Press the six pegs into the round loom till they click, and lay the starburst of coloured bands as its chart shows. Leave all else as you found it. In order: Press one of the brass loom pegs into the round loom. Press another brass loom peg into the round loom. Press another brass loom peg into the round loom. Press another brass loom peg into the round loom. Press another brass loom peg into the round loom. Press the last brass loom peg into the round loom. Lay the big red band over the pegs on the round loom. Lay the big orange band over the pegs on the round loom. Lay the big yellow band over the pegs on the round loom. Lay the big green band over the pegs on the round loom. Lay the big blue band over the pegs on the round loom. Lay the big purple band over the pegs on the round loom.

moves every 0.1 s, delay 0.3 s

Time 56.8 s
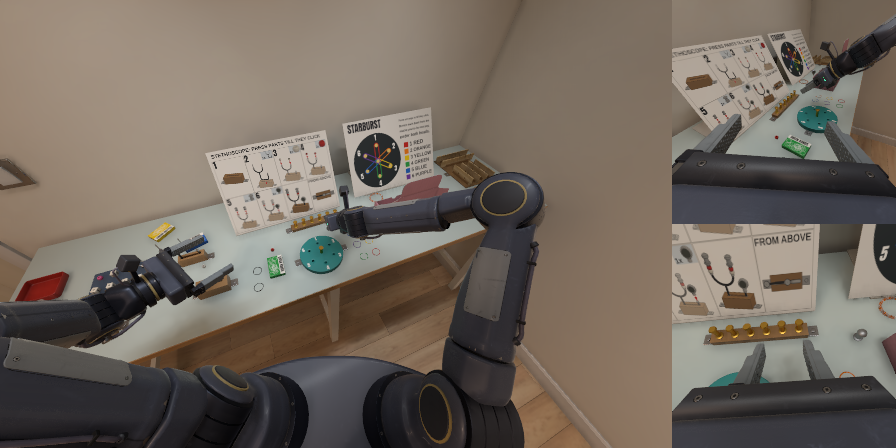C548 R499650393472566570593500537041e572567318 L427618331559524577577512438110e418537254

R502501512e500508505
hold
hold
hold
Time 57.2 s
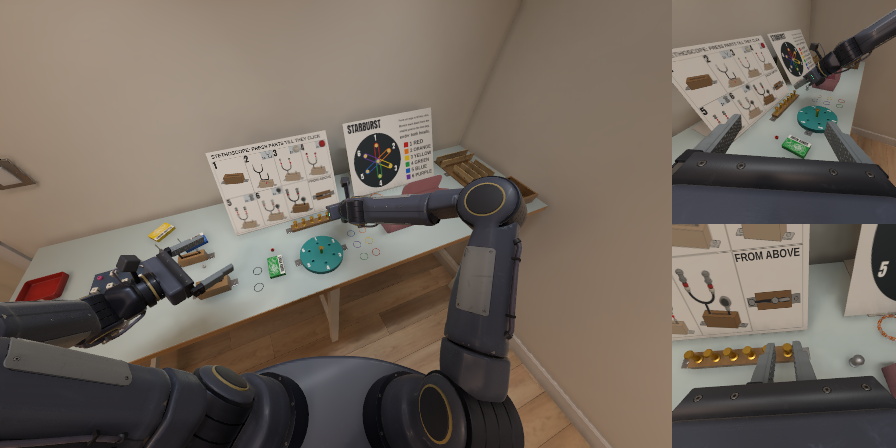C548 R500651405472565571593500537021e570572322 L427618331559524577577512438110e418537254

hold
R499505503500500501500
R498510506
R498513506
R498512505
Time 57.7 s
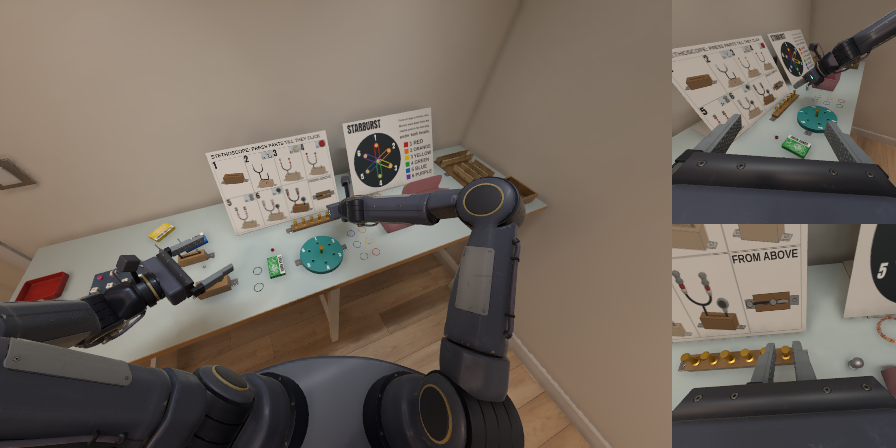C548 R500651405472565571593500537021e570573323 L427618331559524577577512438110e418537254

R499511502
R500509500
R501505500
hold
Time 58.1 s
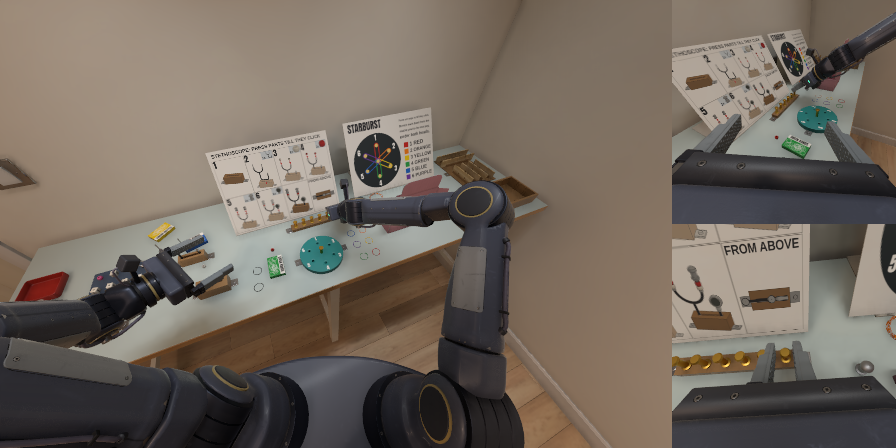C548 R499657408471565571593500537021e569577326 L427618331559524577577512438110e418537254

R500499499
R500499498500500500478
hold
hold
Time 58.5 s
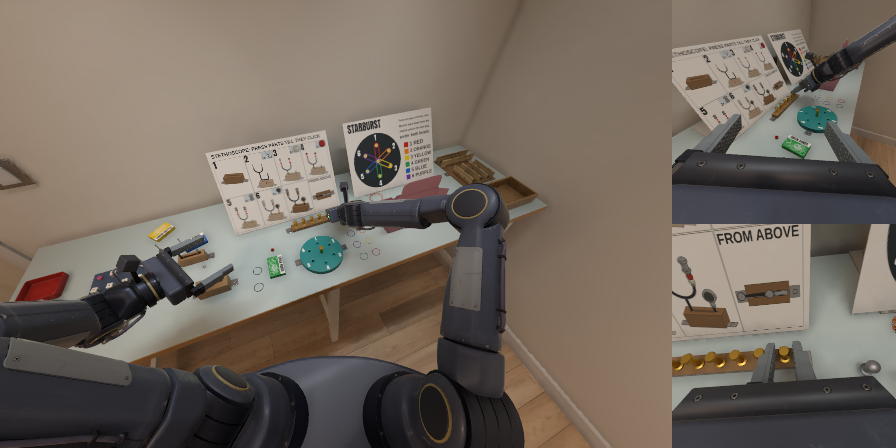C548 R499659409471565571593500537021e569579327 L427618331559524577577512438110e418537254

hold
hold
hold
R501498499
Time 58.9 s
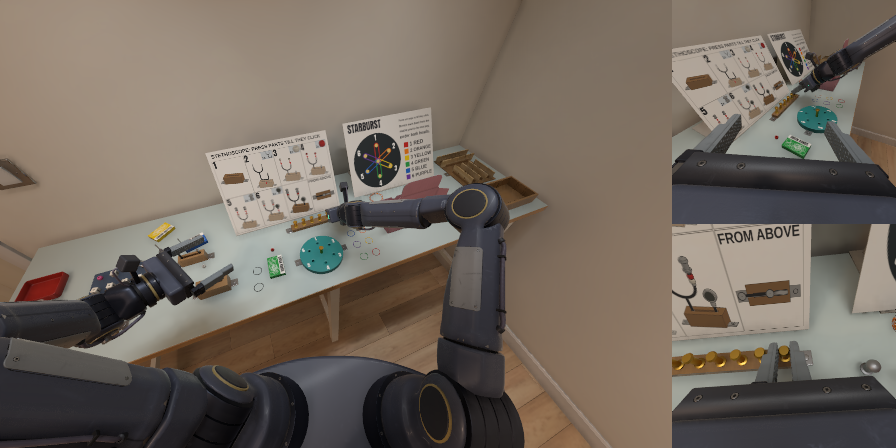C548 R499659408471565571593500537014e569579327 L427618331559524577577512438110e418537254

R501492500
R500486499
R498481494
R496480488
R492485479
R487493469
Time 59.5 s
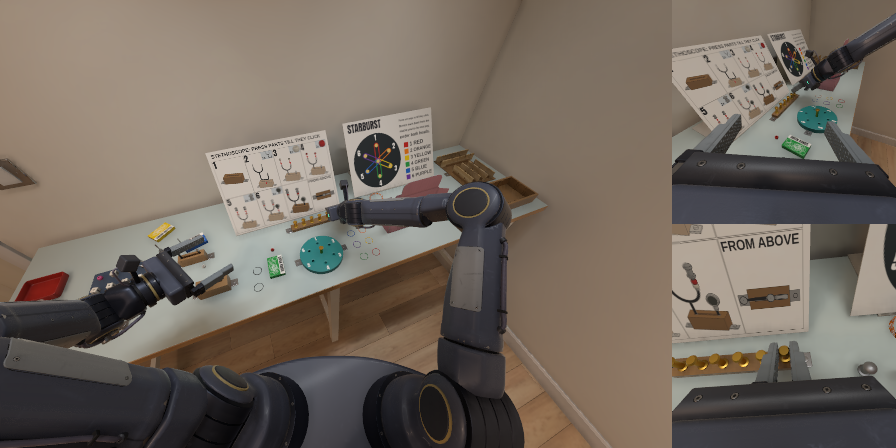C548 R499657408471565571593500537014e569577326 L427618331559524577577512438110e418537254

R483498461
R481499455
R481499455
R482500457
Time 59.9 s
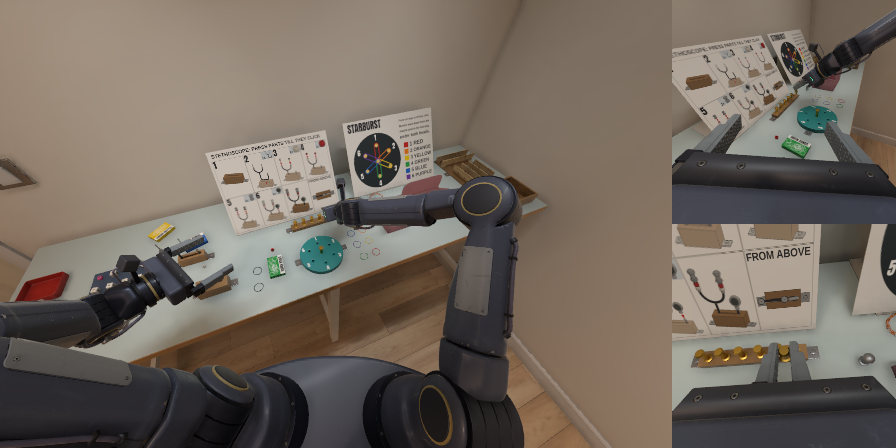C548 R495651400471565571593500537014e569572323 L427618331559524577577512438110e418537254

R485502464
R489504472
R493508482
R497511491
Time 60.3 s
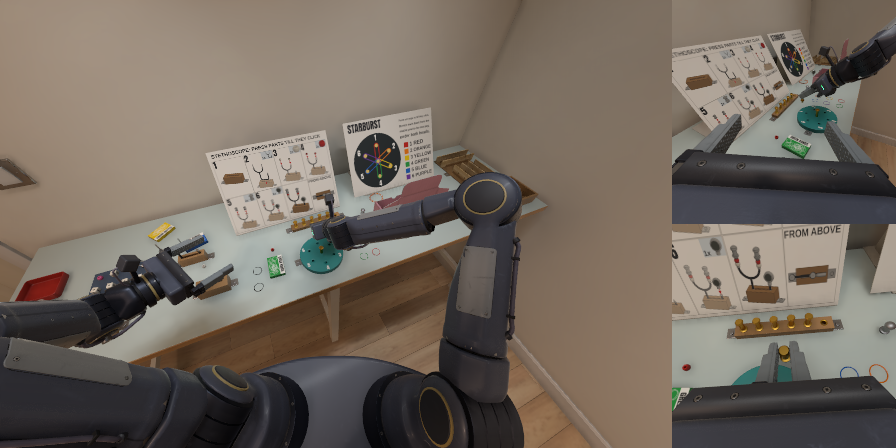C548 R487651382471564571593500537014e566569322 L427618331559524577577512438110e418537254

R500508497
hold
hold
hold
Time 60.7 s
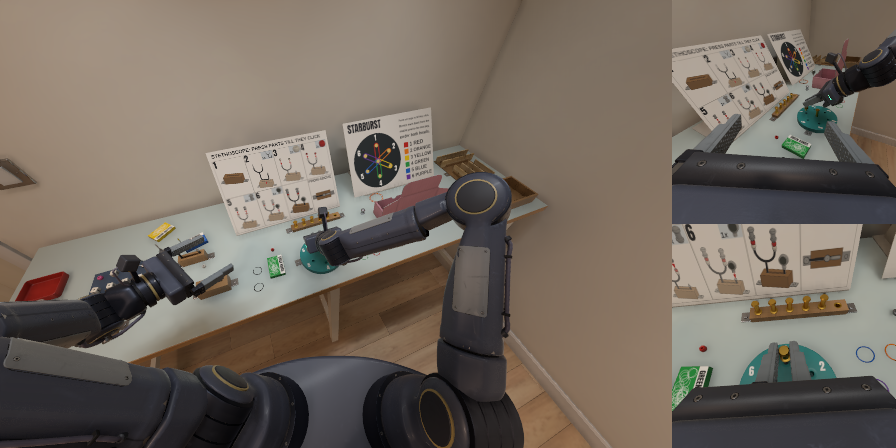C548 R484654374471565571593500537014e563570323 L427618331559524577577512438110e418537254

R501502500
R501505500
R501506499
R501505499
R501506499
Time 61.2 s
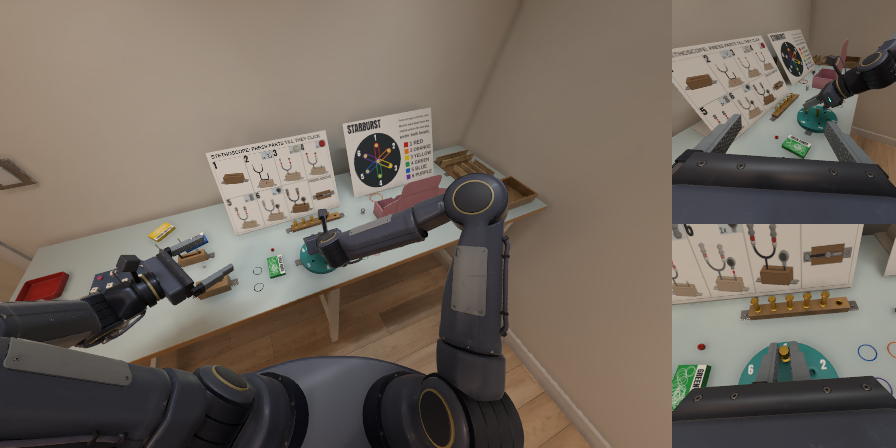C548 R484655374471565571593500537014e563571324 L427618331559524577577512438110e418537254

R502507499
R502509499
R503510499
R503512499
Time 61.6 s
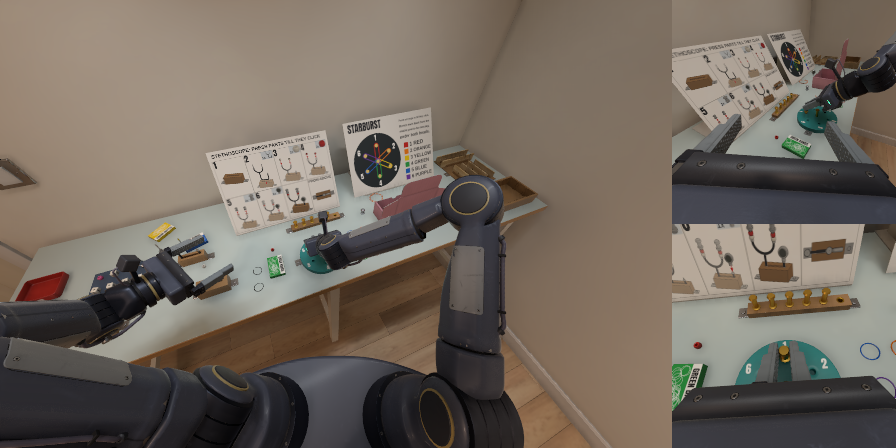C548 R484657374471564571593500537014e563573325 L427618331559524577577512438110e418537254

R503514498
hold
hold
R502510499
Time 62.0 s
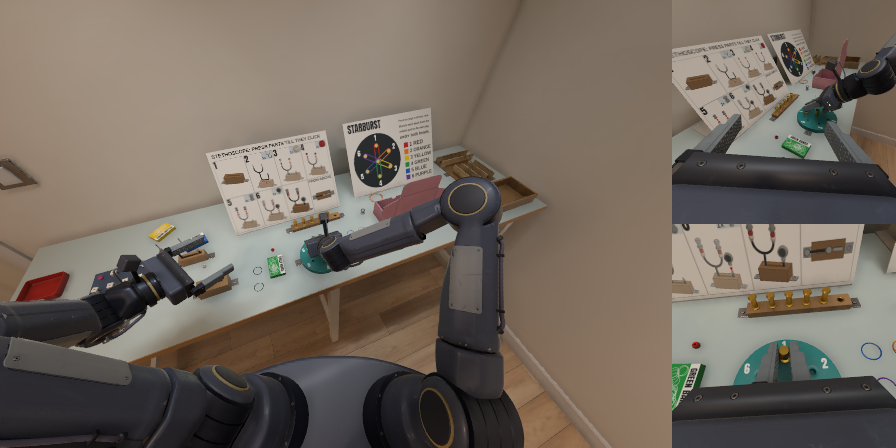C548 R484659374471563572593500538014e563575326 L427618332559524577577512438110e417537255

hold
hold
R502505499
R501501499497501499510
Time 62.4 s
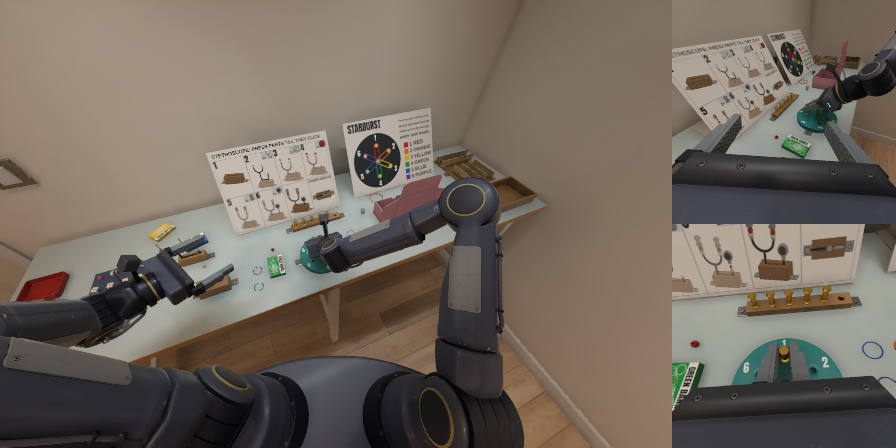C548 R484659374471563572593500538014e563575326 L427618332559524577577512438110e417537255

R501500499498501499508
hold
hold
hold
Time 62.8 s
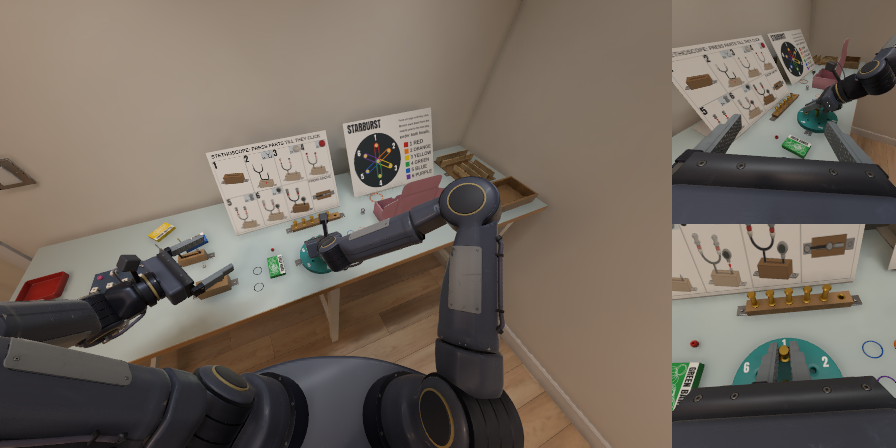C548 R484659374471564571593500537014e563574326 L427618332559524577577512438110e418537254

hold
R500497499
R501490498
R501482499
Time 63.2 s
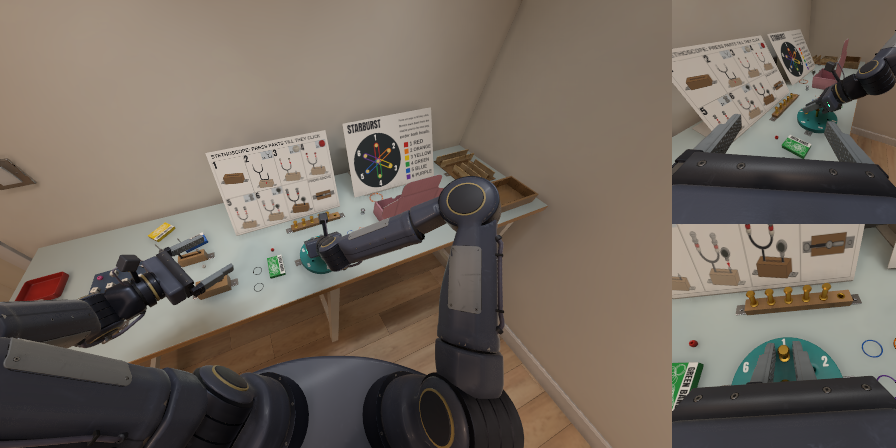C548 R484659374472565571593500537022e563574325 L427618331559524577577512438110e418537254

R503480503
R505483509
R508490519
R510496529499500500500
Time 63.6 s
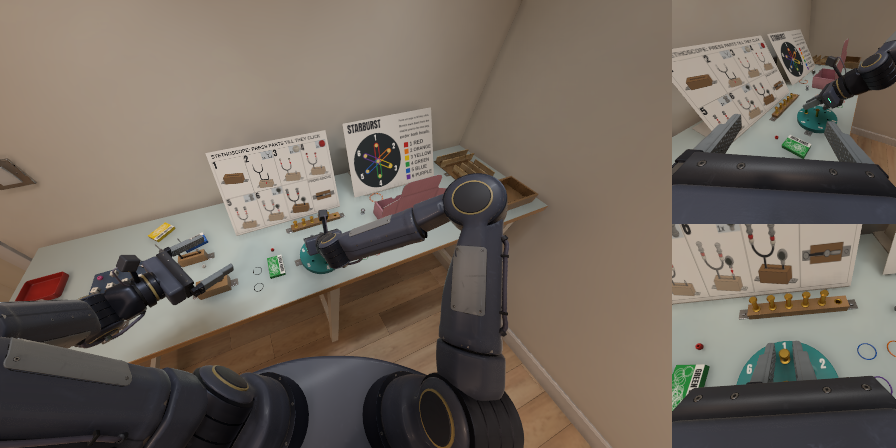C548 R484654374472565571593500537022e563571324 L427618331559524577577512438110e418537254

R512500536
R513500541
R512500538
R511499533500500500500
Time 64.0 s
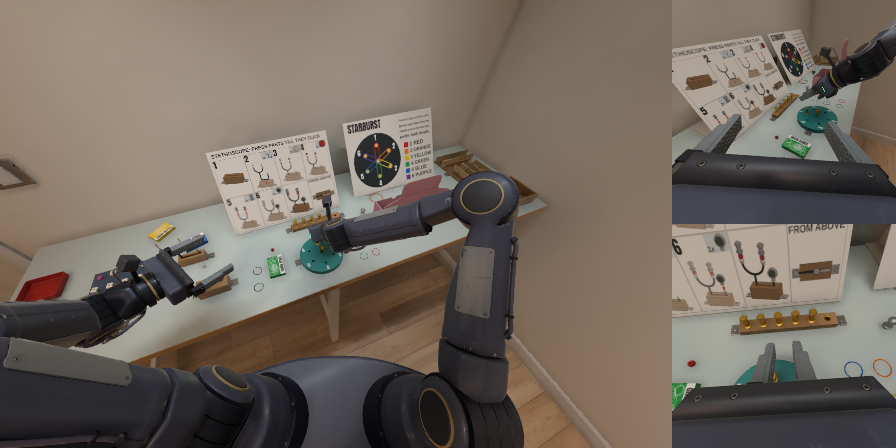C548 R487651384472565570593500537022e565569322 L427618331559524577577512438110e418537254

R509499524
R506500516
R503500507
hold
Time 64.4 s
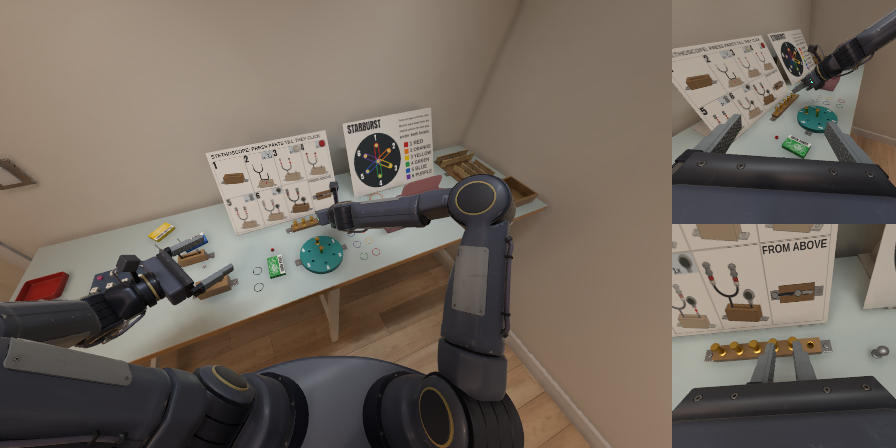C548 R492651399472566570593500537022e566571323 L427618331559524577577512438110e418537254

R501498499
hold
R500500500
R499505503
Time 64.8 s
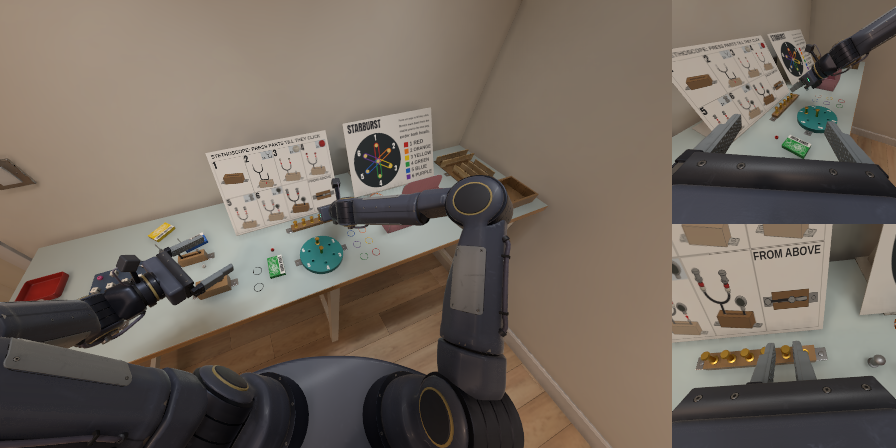C548 R493652402472566570593500537022e565572324 L427618331559524577577512438110e418537254

R498510506
R498513506
R498512504
R499511502
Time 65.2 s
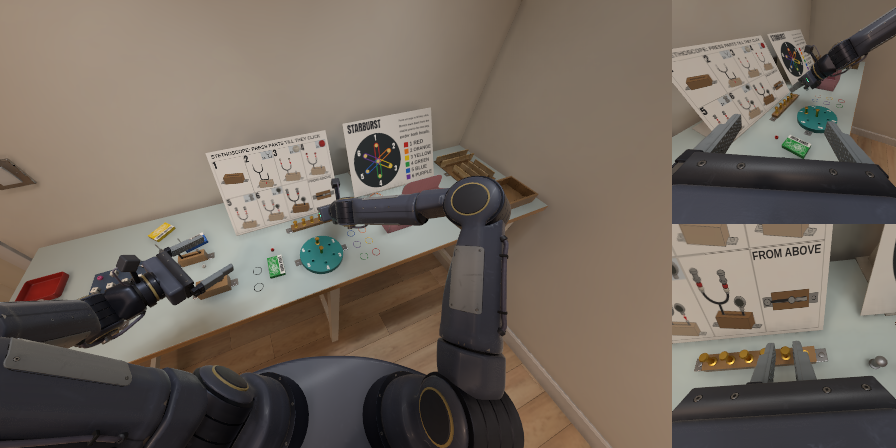C548 R493653404472566570593500537022e565573324 L427618331559524577577512438110e418537254

R500509501
R501506500
hold
hold
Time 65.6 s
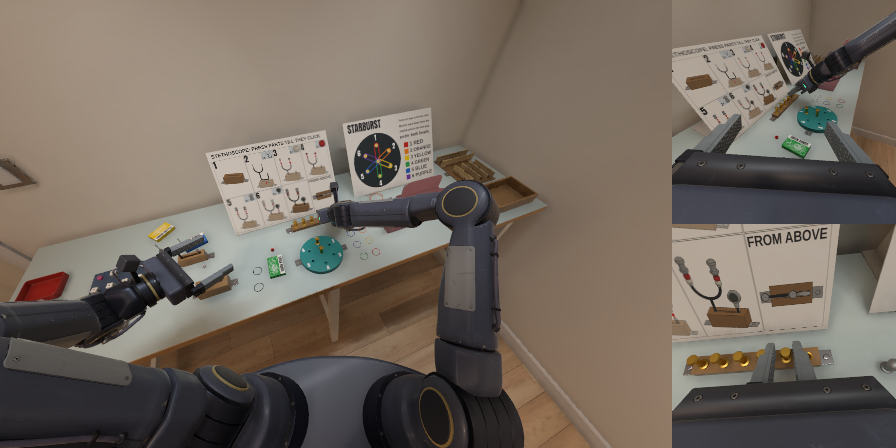C548 R492658405472566570593500537022e563577327 L427618331559524577577512438110e418537254

R501499499500500500478
hold
hold
hold
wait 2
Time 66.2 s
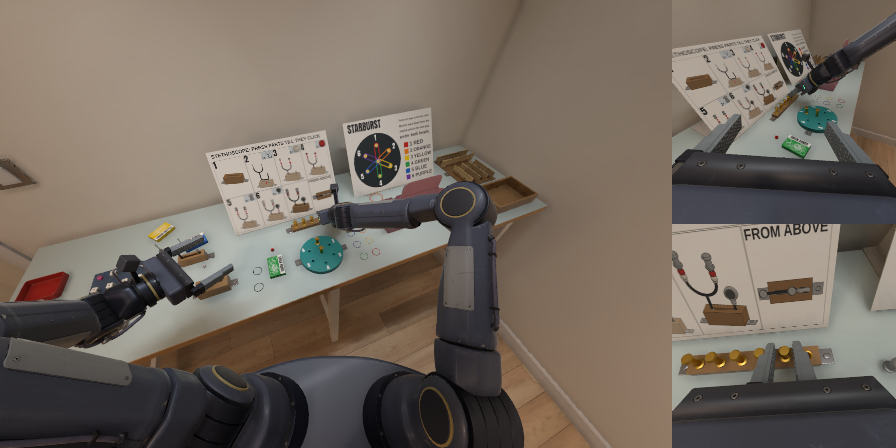C548 R492659406472566570593500537022e563579328 L427618331559524577577512438110e418537254

R500497499
R500491499
R501484498
R501481491
R502481483
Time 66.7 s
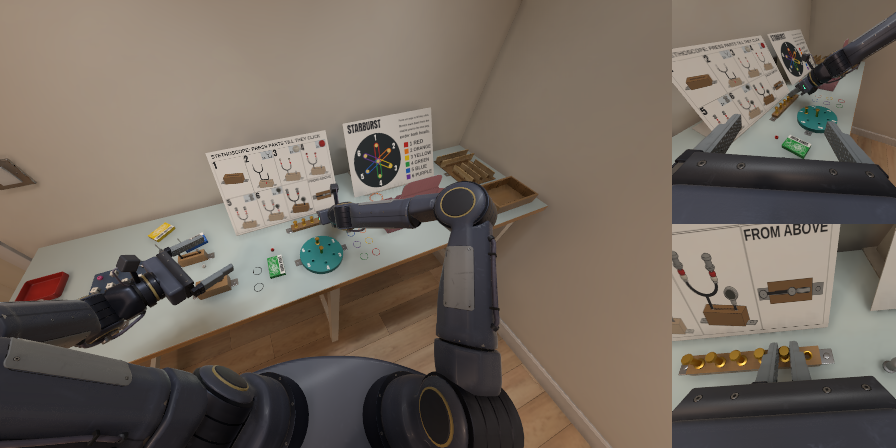C548 R492659406472566570593500537014e563579328 L427618331559524577577512438110e418537254

R503487470
R504494458
R504498450
R505500449e513491490
